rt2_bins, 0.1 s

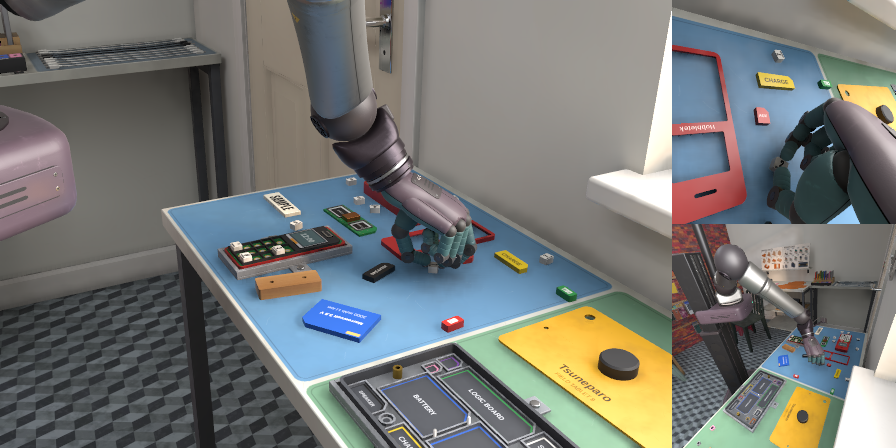R 505 -280 3, 0 0 -100, 35 -94 0, 1, tips 18 34 107, 19 56 108, 6 43 65, -10 41 57, -21 41 52. Base. Camera -260 -647 450, 76 51 -41, 56 -83 0

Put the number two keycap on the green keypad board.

0 128 129 137 128 128 128 255 128 128 128 128 128 128 128 128 128 128 128 128 128 128 128 128 128 128
